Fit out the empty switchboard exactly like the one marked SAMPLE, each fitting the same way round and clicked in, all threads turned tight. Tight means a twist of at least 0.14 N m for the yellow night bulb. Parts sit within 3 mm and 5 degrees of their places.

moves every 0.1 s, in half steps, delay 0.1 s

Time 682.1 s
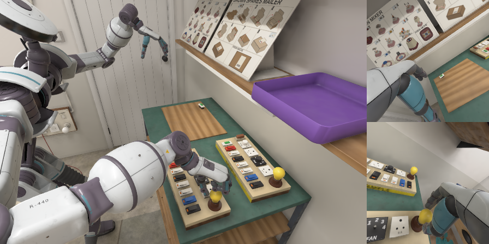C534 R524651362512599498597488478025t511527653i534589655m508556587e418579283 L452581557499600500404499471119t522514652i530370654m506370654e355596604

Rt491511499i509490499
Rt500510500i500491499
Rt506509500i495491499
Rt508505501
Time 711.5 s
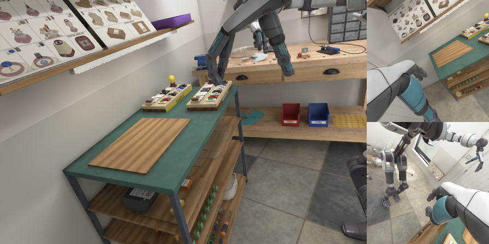C525 R587560561498600502511502401000t526570643i532620655m507561613e682520624 L528531369500600500594500467119t522514652i530370654m506370654e639501287

Ri501515494m499508508
Ri501514494m500509508
Ri501513493m500509507
R500506500i501512493m500510507e497510500 L500504500
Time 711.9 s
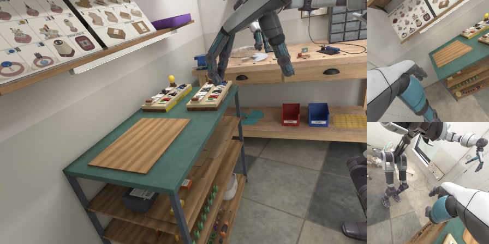C525 R587560561498600502511502401016t527571643i534642648m507572625e682520624 L528531369500600500594500467119t522514652i530370654m506370654e639501287

R500512500t500501499i501510494m500510506e498526501 L500512500
R500522500i501511493m500511506e496540501 L498522501e504502502
R500526500t500500499i501509493m500511505e494548502 L498526501e505502503
R500532500499500498500m500512505e494552502 L498530501e507508505
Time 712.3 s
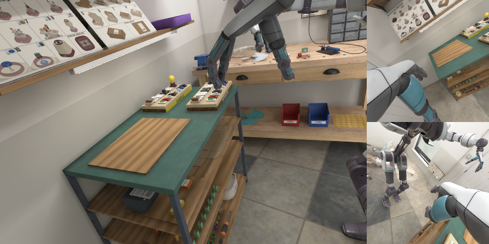C525 R587562561498600502511502401029t526571642i535657639m507585633e681525624 L528534369500600500594500467119t522514652i530370654m506370654e639501288

R500538500t500499500i501505495m500512504e491560502 L500538500499500498500e505516506
R498538501t500499500i501506495m500513504e493564504 L500540500e508518506
R500546500m500513503e494568502 L500546500e510522505
R500552500i500506495m500513502e496566501 L500550500e512522505
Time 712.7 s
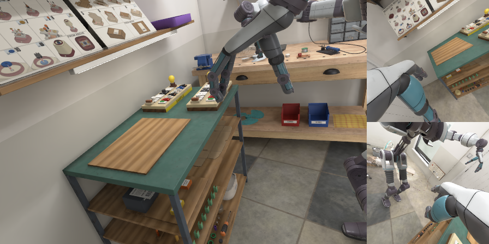C525 R587570561499600501511501401040t527571642i536662636m507600639e680537624 L528542369501600499594499467119t522514652i530370654m506370654e640504289

R500556500t500501499i500505495m500514501e496566501 L500556500e512522505
R500550500t500502499i500505495m500514501e496564501 L502550499e510524505
R500542500t500501501i501505495m500514500e496558501 L500542500e508526503
R500540500t500500502m500514499e496552501 L500540500e507526505
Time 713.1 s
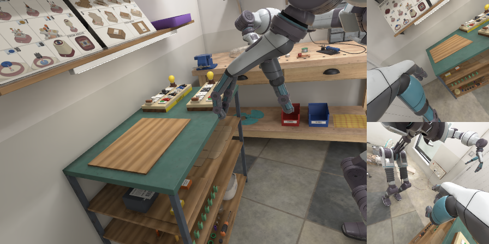C525 R587582561499600501511502401050t527572641i536666632m507618642e679552625 L528553369501600499594499467119t522514652i530370654m506370654e642509290

R500544500t500499502i501505495m500514498e496554501 L500544500e507528505
R500544500i501505495m500513498e496556501 L500544500e507530505
R500544500i501505495m500510499e496554501 L500544500e505530503
R500544500t500496502i500505495m500507500e497552500 L500544500e505528503
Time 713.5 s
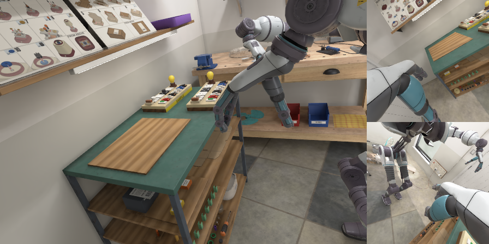C525 R587591561499600501511501401062t527571644i537670628m506636640e679563625 L528562369501600499594499467119t522514652i530370654m506370654e644515291

R500542500t500493503i500505494m500506501e497548500 L500542500e504526505
R500540500t500493503i500505494m500505501e497546500 L500540500e504526505
R500540500t501493503m500505500e497546500 L500538500e504526505
R500540500i501505494m500505500e497546500 L500538500e504526505
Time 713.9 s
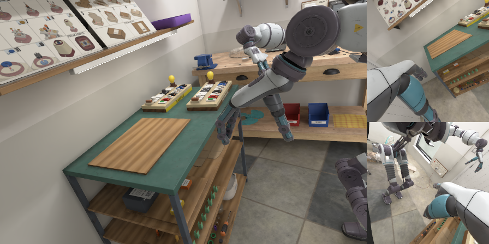C525 R587600561499600501511502401075t527565646i537675623m506645641e678574625 L528572369501600499594499467119t522514652i530370654m506370654e644521292

R500540500t501496502i501504494m500505500e496544501 L500540500e504526505
R500540500m500505500e496546501 L500542500e504528505
R498540501t500498501m500505500e496546501 L500542500e504528505
R500540500t500498501i500504495m500505500e496546501 L500540500e502528506
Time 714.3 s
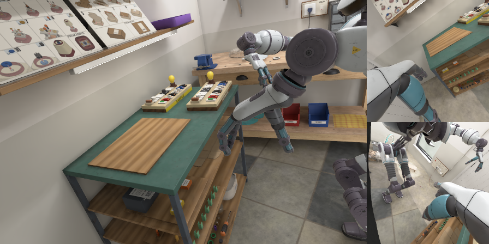C525 R587609561499600502511502401085t528560649i538678619m506652641e678584625 L528580369501600499594499467119t522514652i530370654m506370654e645526293

R500540500t500498501m500505500e497546503 L498540501e502530506
R500544500t500499501i500503496m500505500e497550503 L498544501e502532506
R500544500i500499500m500505499e496552501 L500542500e505532506
R500542500t501501500i500498502m500505499e496550501 L500540500e505532506
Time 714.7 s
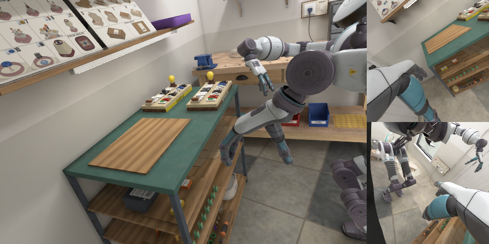C525 R586618561499600502511502401092t528558650i538681615m506658641e677594626 L528589369501600499594499467119t522514652i530370654m506370654e646533294

R500542500t501500500i500497504m500505499e496550501 L500542500e504532507
R500542500m500505499e494550502 L500544500e504532507
R499544498m500505499e494552502 L499544498e504534507
R498544501t501500500i500499501m500505499e494552502 L499544498e504534507
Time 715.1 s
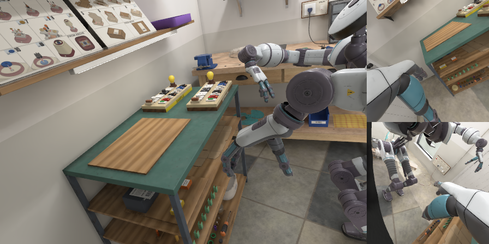C525 R586627561499600502511502401094t528558650i538678618m506665640e676605626 L528598369501600499594499467119t522514652i530370654m506370654e647540296

R498544501m500505498e495552504 L500544500e504534507
R500542500m500505498e495550504 L501542502e504536507
R500542500t501500500m500505498e495552504 L500540500e504536507
R500540500m500505498e494550502 L500540500e505536509
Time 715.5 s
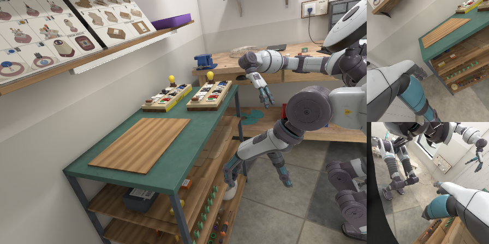C525 R586636561499600502511502401097t529558650i538677620m506672637e675616627 L528608369501600499594499467119t522514652i530370654m506370654e648547297

R500540500m500505498e494552502 L498542501e505536509
R500540500m500505497e494552502 L500540500e505538509
R500540500m500505496e494552502 L500538500e507538508
R500540500m500505496e494550502 L500540500e505538509
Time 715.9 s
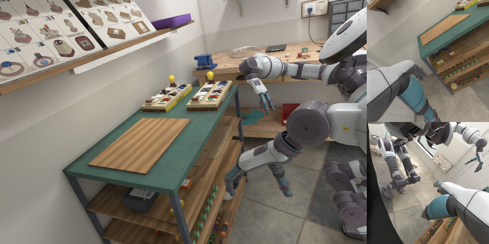C525 R586645561499600502511502401100t530558650i538677620m506679634e674627627 L528616369500600499594499467119t522514652i530370654m506370654e649555299

R500540500m500504497e494552502 L500542500e505540509
R500540500m500503498e494554502 L502540499e508540509
R500538500500500500500m500503498e494554502 L502536499e508540509
R500532500m500503497e491552502 L500532500e507540508
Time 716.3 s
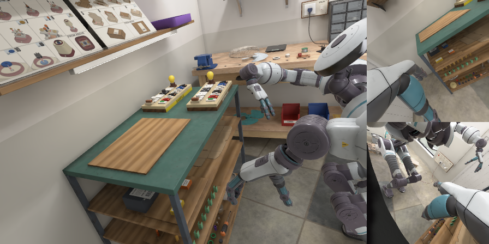C525 R586653561499600502511502401103t530558650i538677620m506685630e673638628 L528625369500600499594499467119t522514652i530370654m506370654e650564301

R500524500m500504497e491546502 L500526500501500502500e507534508
R500518500m500503497e494536500 L502518499e507524505
R503512500e496526498 L503512500e503512503
R502508499500500500500e499518498
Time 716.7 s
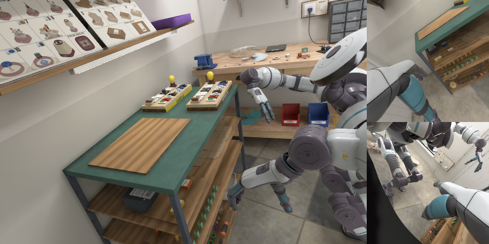C525 R586659561498600502511502401105t530558650i538677620m506689626e671648629 L528630369500600500594500467119t522514652i530370654m506370654e652571302

R500504500e499510498 L500502500
hold
hold
hold
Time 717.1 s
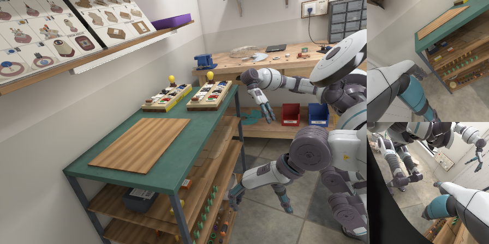C525 R587660561498600502511502401105t530558650i538677620m506690626e671650628 L528631369500600500594500467119t522514652i530370654m506370654e652571303

R500504500e496510498 L500506500
R497516500e488540495 L498516501e496512501
R497532500e481568490 L497532500e495526504
R498546501e484580490 L496546501e497532505
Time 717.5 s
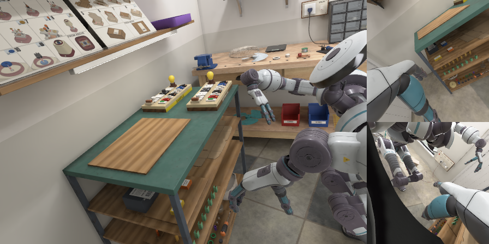C525 R586662561498600501511502401105t530558650i538677620m506690625e670653628 L528633369500600500594500467119t522514652i530370654m506370654e652572303

R500548500e488574492 L498548501e501534507
R502544499e489564494 L502542499e502532506
R502534499e490554495 L504534499e505530506
R502522499e489542496 L503522500e504522505
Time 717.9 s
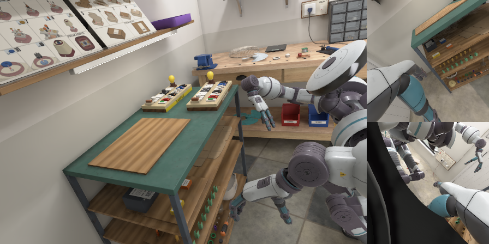C525 R586672561498600501511502401105t530558650i538677620m506690626e668669626 L528643369500600500594500467119t522514652i530370654m506370654e652579304

Re493522498
hold
L502500499
hold
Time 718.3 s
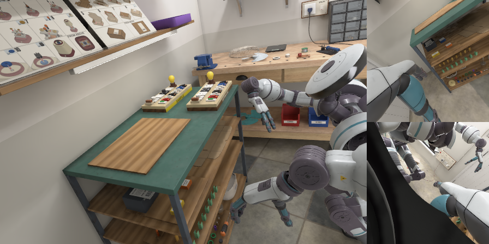C525 R587673561498600502511502401105t530558650i538677620m506690626e666675625 L528644369500600500594500467119t522514652i530370654m506370654e653582304

hold
hold
R500502503
R500502506501502502500
R498504507501502504500e506504498
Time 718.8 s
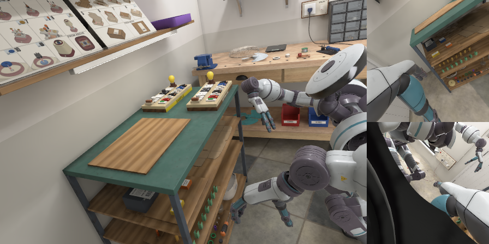C525 R587673561498600502511502401105t530558650i538677620m506690626e666674625 L528645369500600500594500467119t522514652i530370654m506370654e653582304

R499506508501502504500e507508496
R499508511501502504500e510506496
R497506515502502506500e518504500
R497508518502504506500e517504498
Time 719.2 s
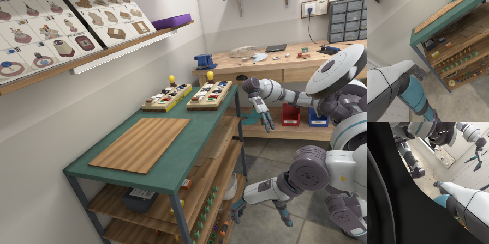C525 R586674563495600503509503400105t530558650i538677620m506690626e668676625 L528645369500600500594500467119t522514652i530370654m506370654e653582304

R499510520504504507500e521506497
R498512523505504509500e523506496
R500512527505504509500e526506496
R499512530507504508500e527504498
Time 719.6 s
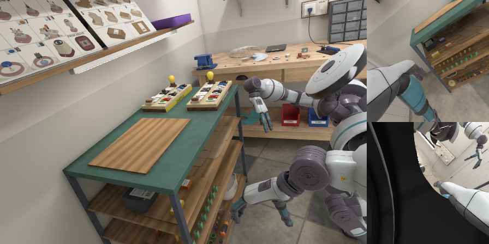C525 R585677568489599506506506400105t530558650i538677620m506690625e673677624 L528645369500600500594500467119t522514652i530370654m506370654e653582304

R499512533508506509500e529504496
R500510537509506511500e531502497
R502510538509506511500
R501510541512506511500
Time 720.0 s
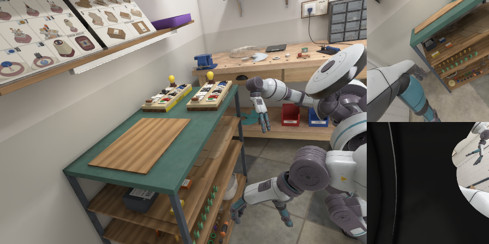C525 R585679576483598511501512401106t530558650i538677620m506690625e679678624 L528645369500600500594500467119t522514652i530370654m506370654e653582304

R502510546512506511500
R505510549514506509500e539498496
R508508549515504511500e539492496
R509506550516504510500e539490496
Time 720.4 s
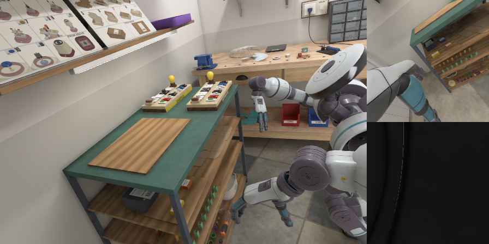C525 R585681586476595521496520402106t530558650i538677620m506690625e687678622 L528645369500600500594500467119t522514652i530370654m506370654e653582304

R508504552518506508500e540490497
R509502553519506510500e536488495
R512500556521504509500e539488496
R514496556519504507500e536486495
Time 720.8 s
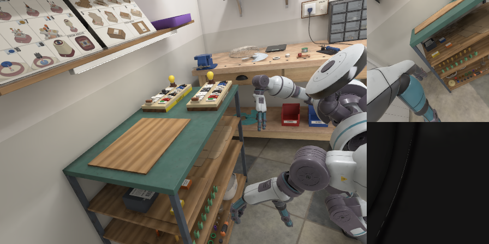C525 R587682598470589533491532406106t530558650i538677620m506690625e695676621 L528645369500600500594500467119t522514652i530370654m506370654e653582304

R514494556519504507500e539484496
R513492555522502507500e534480497
R515490553522502504500e533478498
R516488552522502504500e531478497
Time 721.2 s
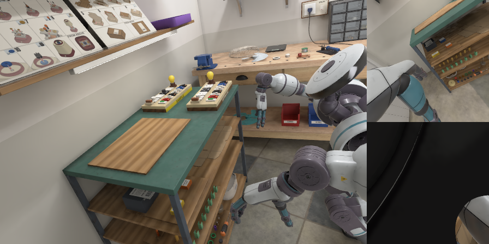C525 R589680609466583545487543411106t530558650i538677620m506690625e703673620 L528645369500600500594500467119t522514652i530370654m506370654e653582304

R516486552522502504500e531478497
R515484551522502504500e529480496
R515482548523500502500e524480497
R515480545521500500500e523476499
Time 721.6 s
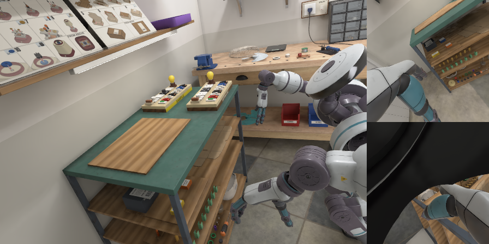C525 R592676622464572559484558420106t530558650i538677620m506690625e710669619 L528645369500600500594500467119t522514652i530370654m506370654e653582304

R513478542521500500500e521476500
R513478539520500501500e520478499
R513478536520500501500e519480497
R510480533518500500500e517482498 L500500500
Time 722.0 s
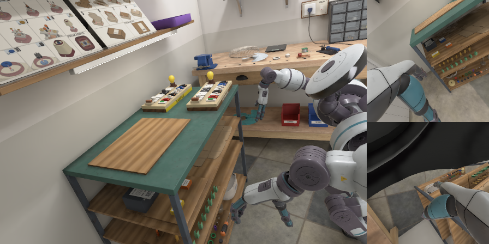C525 R595671632463562569484569429106t530558650i538677620m506690625e714665619 L528645369500600500594500467119t522514652i530370654m506370654e653582304

R509480529516498500500e514484498
R508480527516498500500e510482499
R508480525516500500500e510482499
R507482520513500499500e510486499
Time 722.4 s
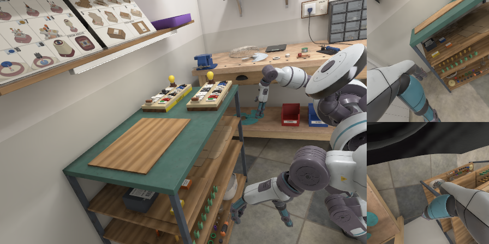C525 R597667638462553576485577438106t530558650i538677620m506690625e718661619 L528645369500600500594500467119t522514652i530370654m506370654e653582304

R506484519510498499500e507488499
R505486515510498499500e507492499
R504490510509500498500e508490501
R502492509507500499500
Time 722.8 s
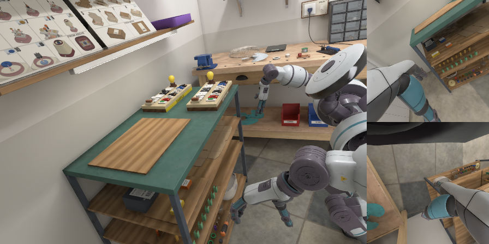C525 R598663642461547579486582444106t530558650i538677620m506690625e719658618 L528645369500600500594500467119t522514652i530370654m506370654e653582304

R501494507
R501496504
hold
hold
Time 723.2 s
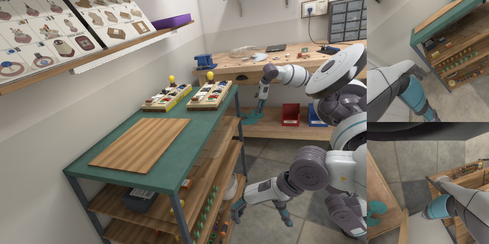C525 R598662643461546580487583446106t530558650i538677620m506690625e720657619 L528645369500600500594500467119t522514652i530370654m506370654e653582304

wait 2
R503502503
R508506509501502502500
R513510515501504502500
R518516521503506500500
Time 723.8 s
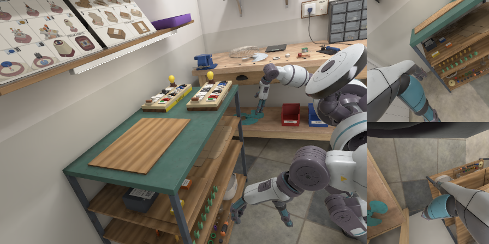C525 R599662644461545580486583446106t530558650i538677620m506690625e720658618 L528645369500600500594500467119t522514652i530370654m506370654e653582304

R524520527503508500500e514532485
R528526532501510502500e515542481
R533532535501512502500e513546478
R537538537501514502500e515552474
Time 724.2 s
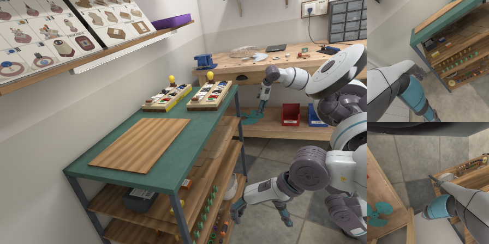C525 R605667651467544584482584449106t530558650i538677620m506690625e723664615 L528645369500600500594500467119t522514652i530370654m506370654e653582304

R540546537501514502500e515560468
R541554538500514500500e512564465
R543562537500516500500e511570461
R544570533500516500500e509576455
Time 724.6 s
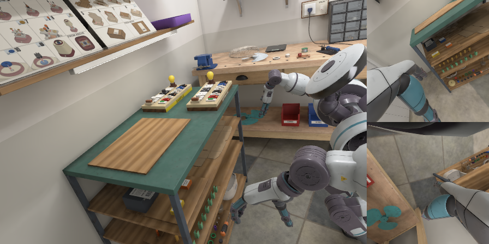C525 R613676659474543586477584451106t530558650i538677620m506690625e727677608 L528645369500600500594500467119t522514652i530370654m506370654e653582304

R542578527499516498500e502580453
R540584521497514497500e495584449
R534590515497514497500e490586445
R529596506496514495500e484586442
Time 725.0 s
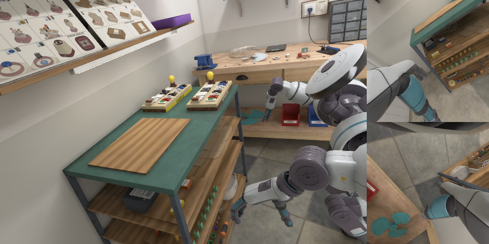C525 R623695666485545588472583453106t530558650i538677620m506690625e727694598 L528645369500600500594500467119t522514652i530370654m506370654e653582304

R523600499496514495500e477584440
R513602491495512497500e469584437
R506602482493510495500e462584435
R496602474493508495500e456580435
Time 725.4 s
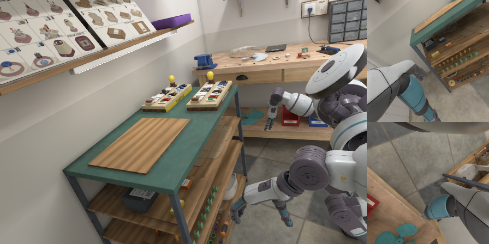C525 R628716666494548587469582453106t530558650i538677620m506690625e723712585 L528645369500600500594500467119t522514652i530370654m506370654e653582304

R488600468493508495500e452574436
R480594462492506494500e448568437
R473588457492504494500e446562438
R466582455493502495500e443558438
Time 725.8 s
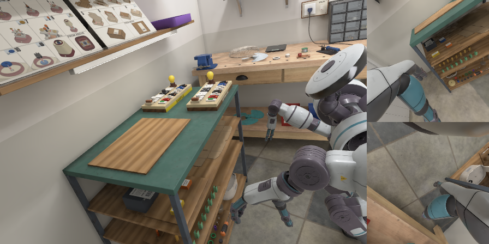C525 R625737659501553585470581450106t530558650i538677620m506690625e713729571 L528645369500600500594500467119t522514652i530370654m506370654e653582304

R461574452492500497500e442552439
R460566450492500497500e443544444
R458558452493500495500e447538448
R459550453495498497500e451532453
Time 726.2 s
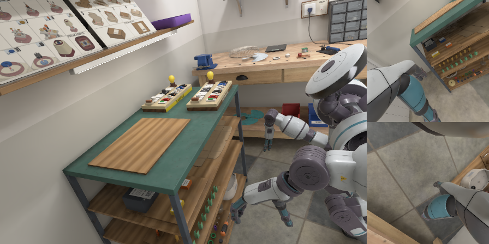C525 R618753649503558582473579445106t530558650i538677620m506690625e701740558 L528645369500600500594500467119t522514652i530370654m506370654e653582304

R459540456496498498500e454528456
R463534461496498498500e459522462
R466528466496498498500e462518469
R474522473e471512475
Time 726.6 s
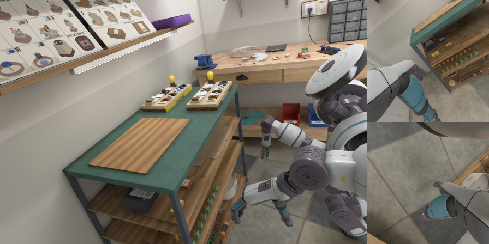C525 R609762640503560580475578443106t530558650i538677620m506690625e691746549 L528645369500600500594500467119t522514652i530370654m506370654e653582304

R479514479499498498500e477510480
R487510485e484506488
R493506492
hold
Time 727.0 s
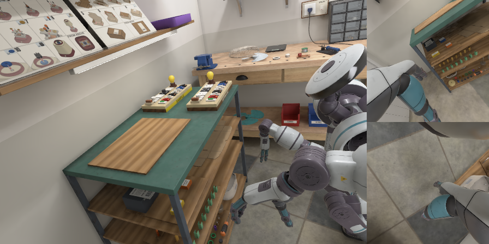C525 R605765636502561579476578442106t530558650i538677620m506690625e686748544 L528645369500600500594500467119t522514652i530370654m506370654e653582304

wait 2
B500498501
B499495502
R500500500 B499492504
B499489506
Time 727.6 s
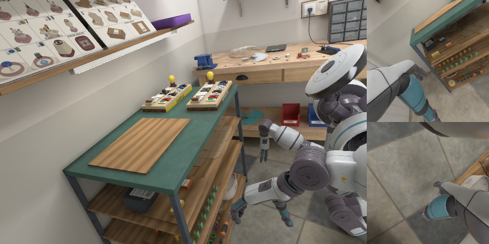C525 R605765636502561580476578442106t530558650i538677620m506690625e686748545 L529645369500600500594500467119t522514652i530370654m506370654e653582305

B499486507
B498484508
B498481509
B497478511
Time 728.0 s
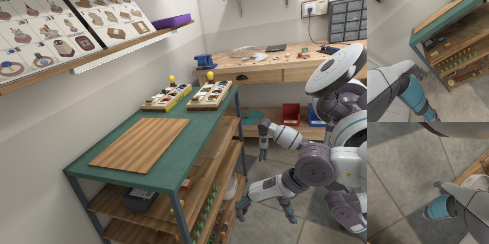C525 R604765639501561580477578441106t530558650i538677620m506690625e686748550 L532645371500600500595500469119t522514652i530370654m506370654e659582309

B497476512
B497474514
B497472515
B497470515
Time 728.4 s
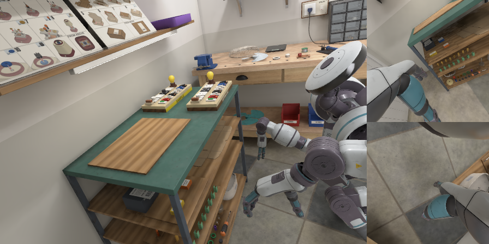C525 R601765645498561579480578440106t530558650i538677620m506690625e687748559 L540645375500600500596500472119t522514652i530370654m506370654e668582318

B497468516
B497466517
B496464518
B496463519
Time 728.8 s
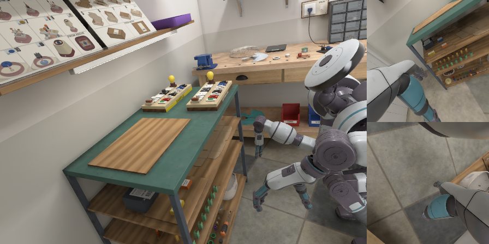C525 R597765653494561579483578439106t530558650i538677620m506690625e687748571 L549645380500600500597500477119t522514652i530370654m506370654e679582329

B496462519
B496462519
B496461520
B496460521
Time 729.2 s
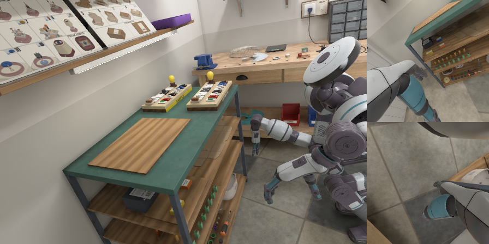C525 R592765663489561579486578438106t530558650i538677620m506690625e686748585 L559645387500600500598500483119t522514652i530370654m506370654e693583344

B496460521
B496460520
B496460520
B496460520
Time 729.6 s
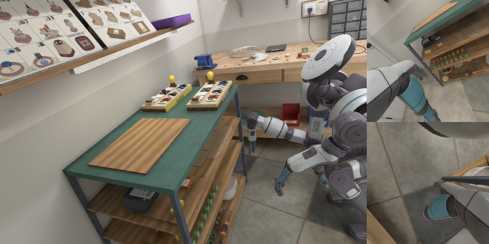C525 R585765672485561578490578438106t530558650i538677620m506690625e685748601 L570645395500600500599500489119t522514652i530370654m506370654e706582360

B496460520
B496461520
B496463519
B496464518
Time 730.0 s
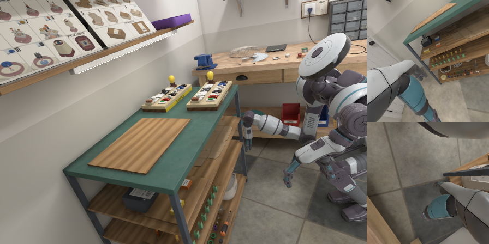C525 R579765681480561577494577437106t530558650i538677620m506690625e682748616 L580645403500600500600500495119t522514652i530370654m506370654e718582377

B496465518
B497466517
B497468516
B497470515
